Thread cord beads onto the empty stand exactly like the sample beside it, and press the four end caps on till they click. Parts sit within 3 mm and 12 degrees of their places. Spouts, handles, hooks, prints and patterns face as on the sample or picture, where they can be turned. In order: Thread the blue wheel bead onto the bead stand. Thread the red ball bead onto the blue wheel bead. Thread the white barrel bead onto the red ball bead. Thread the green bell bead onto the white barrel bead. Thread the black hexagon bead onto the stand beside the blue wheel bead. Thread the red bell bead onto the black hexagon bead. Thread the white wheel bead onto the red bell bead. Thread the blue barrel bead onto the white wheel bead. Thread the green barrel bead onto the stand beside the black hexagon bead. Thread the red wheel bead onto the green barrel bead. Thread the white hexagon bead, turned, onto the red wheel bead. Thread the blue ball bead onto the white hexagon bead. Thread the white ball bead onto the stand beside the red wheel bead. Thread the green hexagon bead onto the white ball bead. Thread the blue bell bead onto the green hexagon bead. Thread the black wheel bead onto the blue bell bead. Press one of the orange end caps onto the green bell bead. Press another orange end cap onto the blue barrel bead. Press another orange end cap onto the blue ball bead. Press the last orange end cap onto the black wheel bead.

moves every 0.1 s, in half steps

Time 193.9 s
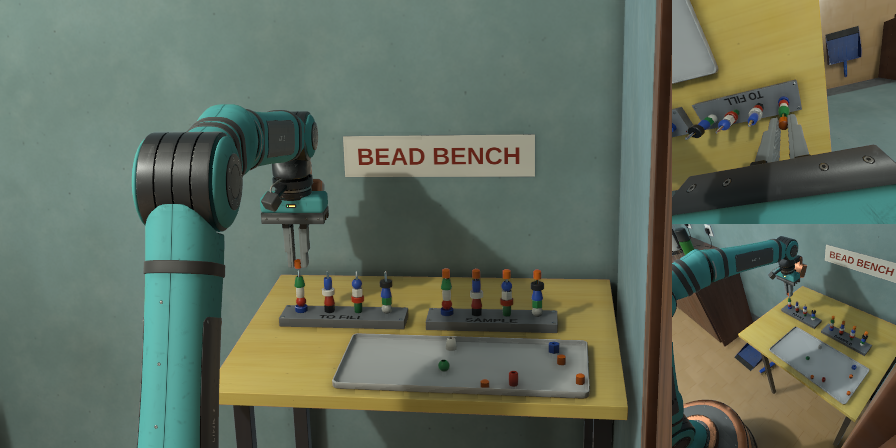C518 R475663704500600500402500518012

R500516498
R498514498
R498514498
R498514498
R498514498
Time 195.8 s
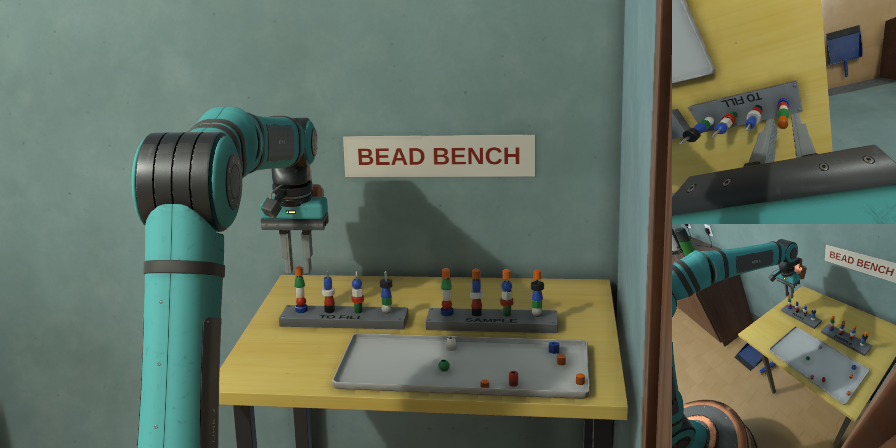C518 R474665704500600501402500518022

R500484498
R503474493
R510468486
R526470467498500500500
R547482445
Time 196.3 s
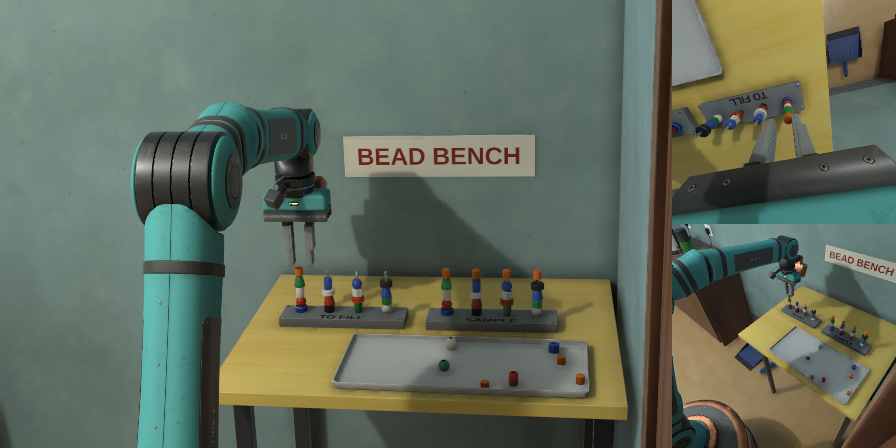C518 R477661702500600500402500518022

R563490425
R575494413
R579496408
R581498408
R580498408
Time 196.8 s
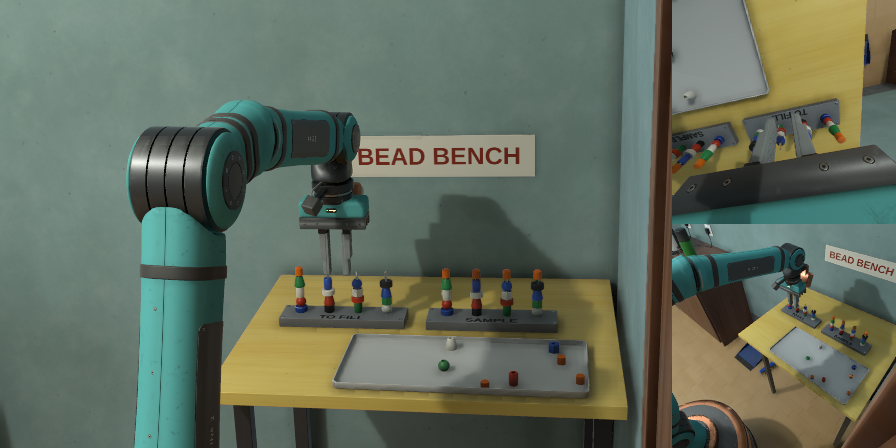C518 R494660683500600500402500518022

R580498408
R581496408
R581496408
R581496408
R581496408
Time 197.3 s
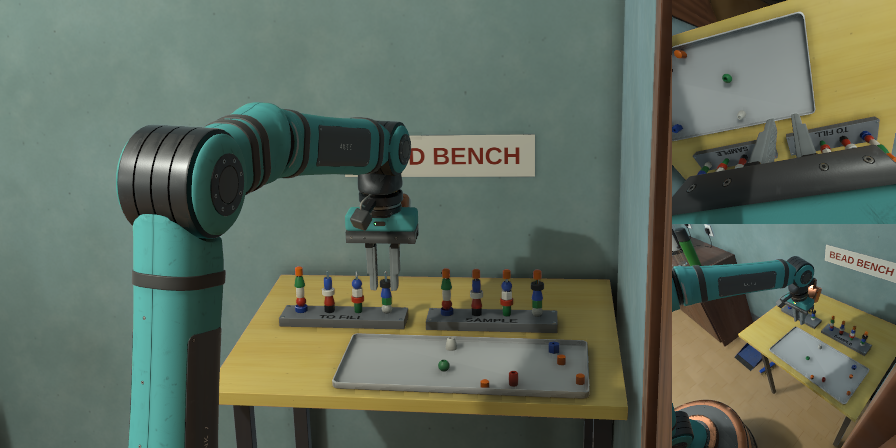C518 R513660662500600500402500518022

R580498406
R581498408
R581506408
R579520410
R574540415
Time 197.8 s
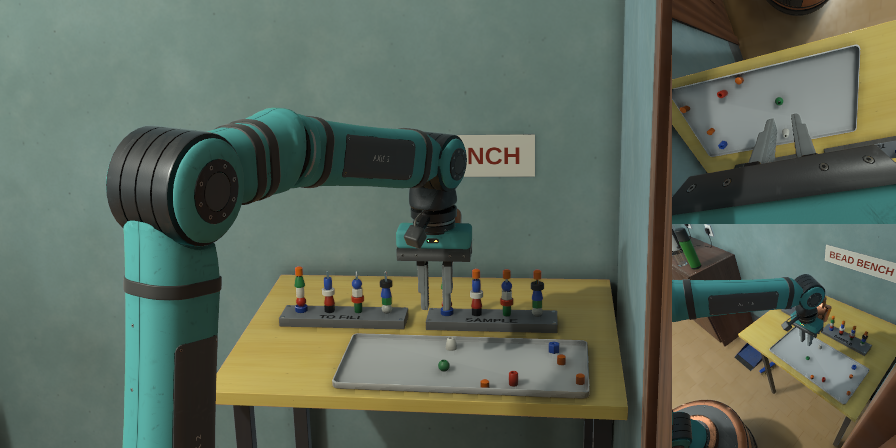C518 R532661641500600500402500518022

R569554420
R560566430
R550572442
R535562459
R518540476
